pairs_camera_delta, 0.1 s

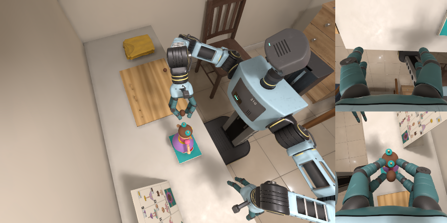R 63 8 654, 13 88 46, -98 19 -8, 20, tips 19 -18 131, 19 18 131, -19 18 131, -19 -18 131. L 297 342 644, 2 46 89, -39 -82 43, 112, tips 19 66 131, 19 -66 131, -19 -66 131, -19 66 131. Base. Camera 945, -2 -46 -89

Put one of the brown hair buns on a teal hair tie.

R: position x=+5 y=+21 z=-8 rotation rx=+0.0 ry=+0.2 rz=-0.1 grip=+1 thumb thumb_x=+0 thumb_y=+0 thumb_z=+0 index index_x=+0 index_y=+0 index_z=+0 middle middle_x=+0 middle_y=-6 middle_z=-1 ring ring_x=+0 ring_y=+5 ring_z=-1 | L: position x=+0 y=+0 z=+0 rotation rx=+0.0 ry=+0.1 rz=+0.0 | base forward=+0 left=+0 turn_left=+0.0
